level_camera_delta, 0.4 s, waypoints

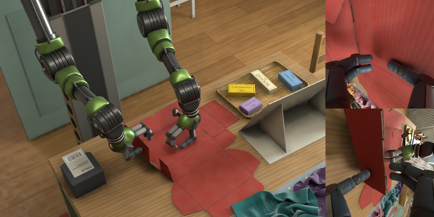R -140 1174 1088, 60 66 45, 52 -75 40, 38, tips 0 -28 129, 12 27 131, -12 27 131. L -34 1275 1150, -43 79 -44, 67 60 43, 29, tips 0 23 129, 12 -22 130, -12 -22 130. Base. Camera 1293, -5 68 73, 100 7 0

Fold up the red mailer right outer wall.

R519498593504500493499t500500501i500500500m500500500 L498509501499500502516t500516506i500499500m500499500 B500500500
